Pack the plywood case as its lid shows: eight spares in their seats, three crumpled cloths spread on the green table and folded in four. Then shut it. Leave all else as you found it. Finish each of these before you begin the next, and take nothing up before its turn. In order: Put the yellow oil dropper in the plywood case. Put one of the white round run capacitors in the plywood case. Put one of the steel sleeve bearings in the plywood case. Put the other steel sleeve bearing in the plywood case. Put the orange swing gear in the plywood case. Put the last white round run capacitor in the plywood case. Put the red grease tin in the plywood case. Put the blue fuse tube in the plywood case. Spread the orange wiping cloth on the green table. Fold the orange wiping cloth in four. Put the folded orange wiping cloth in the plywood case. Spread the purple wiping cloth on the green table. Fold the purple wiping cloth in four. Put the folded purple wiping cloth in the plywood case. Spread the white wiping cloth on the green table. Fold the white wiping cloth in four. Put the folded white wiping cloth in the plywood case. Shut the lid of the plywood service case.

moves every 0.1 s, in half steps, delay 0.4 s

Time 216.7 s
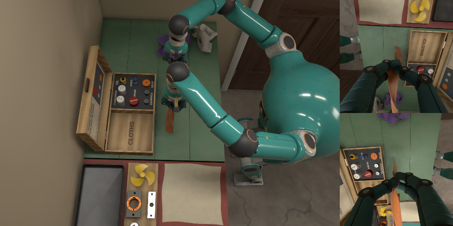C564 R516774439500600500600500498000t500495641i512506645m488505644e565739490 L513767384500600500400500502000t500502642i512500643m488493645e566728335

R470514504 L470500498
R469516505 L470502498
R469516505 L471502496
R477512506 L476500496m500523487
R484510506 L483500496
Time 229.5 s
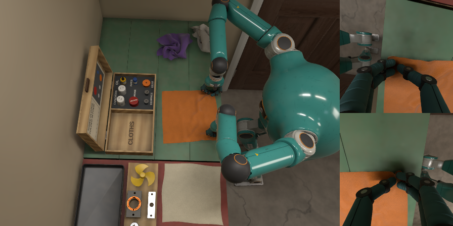C564 R565835440500600500600500505000t500491642i512508644m488508644e570761513 L567836383500600500401500489002t500510643i512490644m488490645e563743317

Rt500493502i500508502m500508502 Lt500508502
R502506501t500493502i500508502m500508502 L500504500t500508502i500492502m500493502
R502504501t500496502i500504502m500504502 Lt500507502i500494502m500495502
Rt500502500i500499500m500499500 Lt500503502i500494503m500495503
Rt500509497i500493498m500493498 Lt500499500i500498501m500498501
Rt500514494i500489496m500489496 Lt500495499i500502500m500502500
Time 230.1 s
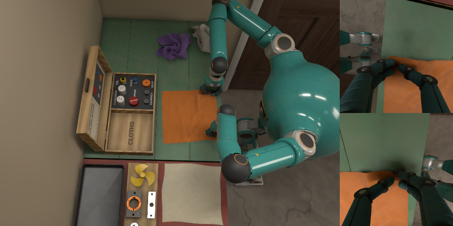C564 R565835440500600500600500505010t500485644i512513645m488513645e570760513 L567836383500600500401500489009t500514644i512488645m488488645e563743317

Rt500514494i500489496m500489496 Lt500491496i500506498m500506498
Rt500511495i500491497m500491497 Lt500486494i500510497m500510497
Rt500506498i500494498m500496499 L498502499
R498502499t500503499i500496499m500498500 L498502499t500495499i500504499m500504499
R500504500t500500501i500498500m500500501 Lt500500501i500502500m500500501
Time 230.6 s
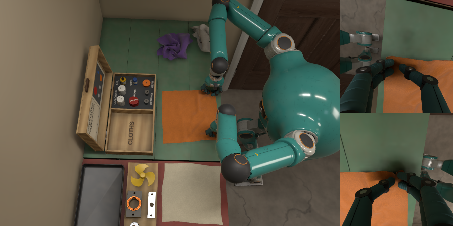C564 R565835440500600500600500505000t500493641i512507643m488507643e570761513 L567836383500600500401500489007t500512644i512488645m488488645e563743317

R499504502t500498502i500500501m500501502 L500504500t500503502i500500501m500498501
Rt500497502i500501501m500502502 Lt500503502i500499501m500498501
Rt500497502 Lt500503502i500498502
Ri500502501m500502501 Lt500504502i500497502m500497502
Rt500497502m500503502 L498506499
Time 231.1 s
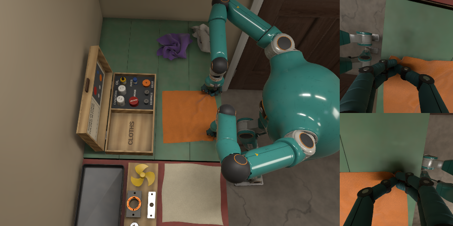C564 R565835440500600500600500505000t500493642i512507644m488506644e570761513 L567836383500600500401500489000t500505642i512494644m488494644e563743317

Ri500502502 Lm500497502
Rt500496502i500503502 L500504500t500504502i500497502
Ri500504502m500503502 Li500496502m500496502
R500504500t500501500i500500501m500499500 Lt500501501i500498501m500499501
Rt500505498i500497499m500496499 Lt500497499i500501500m500502500
Rt500508497i500495498m500495498 Lt500496499i500502500
Rt500510496i500493497m500493497 Lt500494497i500504498m500505498
Rt500518490i500486493m500486493 L498504499t500485492i500511495m500512495
Rt500526483i500479489m500479489 Lt500476484i500519490m500519489
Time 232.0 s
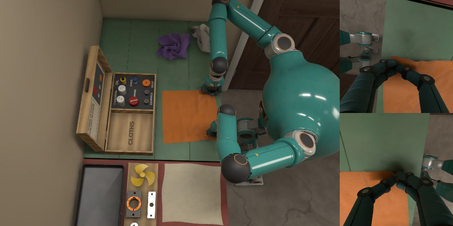C564 R565835440500600500600500505000t500492643i512507645m488506645e570761513 L567836383500600500401500489000t500507643i512494645m488494645e563743317

Rt500526482i500478488m500479488 Lt500477484i500519490m500519489
Rt500525483
L500504500m500518490
R502506501 Lt500480486
R500500500 L500500500i500517491
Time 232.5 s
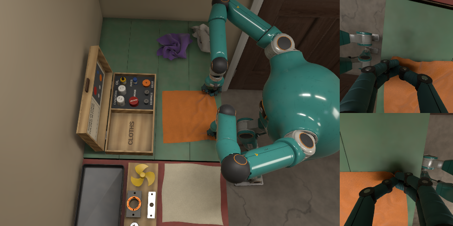C564 R565835440500600500600500505000t500496642i512505644m488503644e570761513 L567836383500600500401500489000t500500640i512498643m488498643e563743317

hold
hold
Lt500480486
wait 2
R500500500 L500494500
R499496502 L500490500
R497492500 L500484500m500517490
R498490499 L500482500t500481487i500516491m500517491
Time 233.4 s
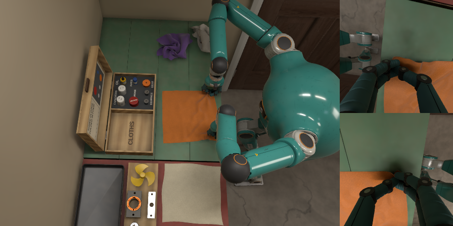C564 R565835440500600500600500505000t500497642i512505644m488503644e570760513 L567836383500600500401500489000t500499640i512499643m488499643e563743317

R498488499t500515490i500485492m500487493 L497480500t500491494i500507496m500508496
R497488498 L496482499t500504502i500496501m500496501
R496490499m500487494 L497486500t500522505i500480504m500480503
R498492499t500515490i500488494m500484492 L498490499t500527505i500478503m500478503
Rt500517490i500485493m500481491 Li500480503m500479503
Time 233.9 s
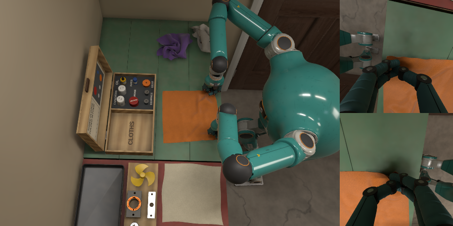C564 R565833440500600500600500505000t500506637i512494639m488496640e570759513 L567832383500600500401500489000t500499640i512499643m488499643e564741316

Ri500485492m500481490 Li500489501m500489501
Rt500517489i500484491m500481490 Lt500504500i500495500
R500500500t500518488i500483490m500481489 L500500500
Rt500518487i500483489
Rt500519486i500482489m500481488
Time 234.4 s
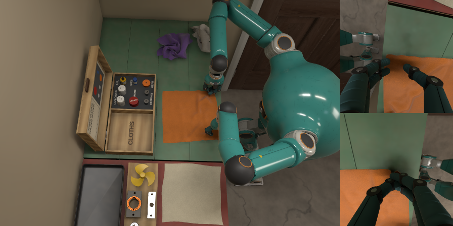C564 R565831440500600500600500505000t500508639i512495642m488495643e570759513 L567830383500600500401500489033t500526646i512476647m488476647e565740315

hold
hold
hold
Ri500482488
hold
Rm500483489
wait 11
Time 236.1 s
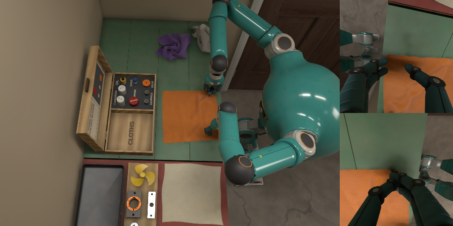C564 R565831440500600500600500505000t500510639i512493642m488492642e570759513 L567830383500600500401500489036t500527646i512474647m488474647e565740315

Ri500483489
Rt500516489 Lt500501500i500498500m500498500
R497496500t500511492i500491494m500492494 L497500500500502500500t500506500i500494500m500494500
R496492499t500490502i500513502m500514502 L493500503501504498500
R494490501t500466506i500530504m500533504 L490500503501504496500
R494490501500498497500t500461507i500535504m500538505 L489500502500504497500
Rm500535506 L493500500500504497500
R498498499t500470507i500526504 L497500500
Rt500488500
Rt500496498i500505500
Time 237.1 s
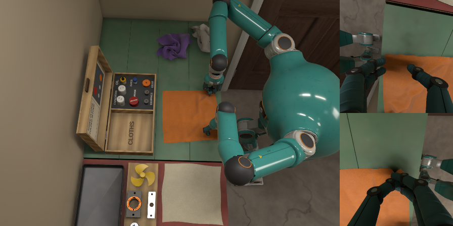C564 R564830440501600500600499505000t500504637i512499641m488500641e571758513 L565830383502600500400502491047t500533646i512469647m488469647e565741315

Rt500498498
Rt500499500
hold
hold
hold
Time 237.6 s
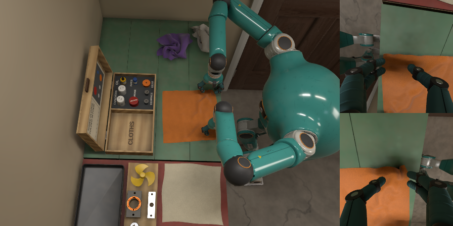C564 R563829440502600500600499506047t500468645i512532647m488531647e570758513 L565830383503600500400503493048t500533646i512468647m488468647e565742315

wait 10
R500504500 L500506500
R500510500 L499512502
R498518499 L497518500
R500520497 L498520499
R500518497 L498518499
R498514499 L500512500
L500506500
hold
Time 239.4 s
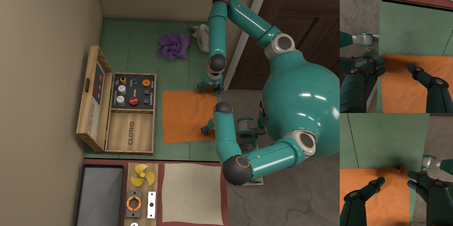C564 R563832440502600500600498506048t500467646i512532647m488532647e570760512 L564833383503600500400503493048t500533646i512468647m488468647e564743316

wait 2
R500502500 L499502502
R500506500 L499506502
R502508501 L500506500
R500506500 L500506500
R500506500 L500508500
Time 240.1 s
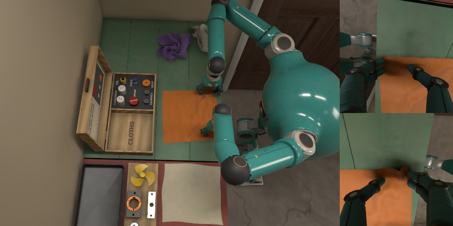C564 R563834439502600500600499506048t500467646i512532647m488532647e569761512 L564835383503600500400503493048t500533646i512468647m488468647e563744316

R500508500m500501500 Lm500499500
L500506500500500500500
hold
R500506500
hold
Rt500507499i500495499m500495500 Lt500493499i500505499m500505499
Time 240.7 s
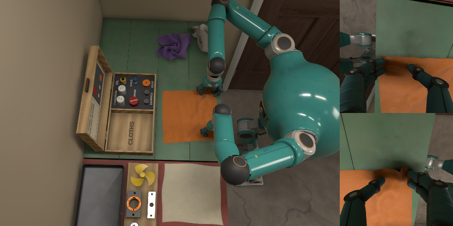C564 R563835439501600500600499506048t500467645i512532647m488532646e569761512 L564835383502600500400502493048t500533645i512468646m488468646e563745316

Rt500514497i500489498m500490499 Lt500487497i500510498m500510498
Rt500519495i500486497m500486497 Lt500483496i500513498m500513498
Rt500515496i500488498m500487498 Lt500486496i500511498m500511498
R500504500t500507499i500493499m500492499 Lt500493499i500507499m500507499
Rt500500502i500497501m500497501 L500504500t500499501i500503500m500503500
R500504500t500497502i500500501 L500504500t500502502i500500501m500501501
R500506500t500497502i500501501m500501502 Lt500503502i500499502m500499502
Rt500497502i500501501 L498506499t500504502i500498502
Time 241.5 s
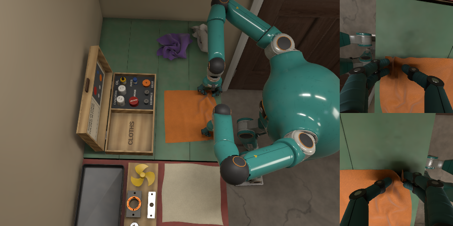C564 R563835439502600500600498506016t500485641i512518644m488519644e569762512 L564836383502600500400502493019t500516641i512481644m488480644e562745316

Rt500496502m500502502
Rt500494502i500503501m500504502 Lt500505502i500496502m500496502
Rt500491502i500507501m500508502 Lt500508502i500493501m500493501
R499506502t500488502i500509501m500510502 L500506500t500510502i500491501m500491501
Rt500489502i500509501m500511502 Lt500510502i500491501m500491501
R500506500t500490502i500507501m500510502 L501506498t500510502i500492502m500493502
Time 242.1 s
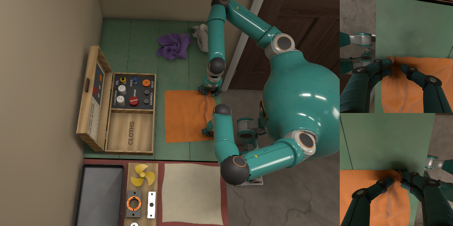C564 R563835439501600500600499506016t500484643i512518645m488517645e569762512 L564836383502600500400502493018t500517643i512482645m488482645e563745316

Rt500491502i500506501m500509502 Lt500509502m500494501
Rt500492502m500509502 Lt500509502i500495501m500495501
Rt500496501m500504501 Lt500504501i500498501m500498501
Rt500506499i500494499m500496500 L498506499t500494499i500504499m500505499
Rt500517495i500486496m500487497 Lt500485496i500512497m500513497
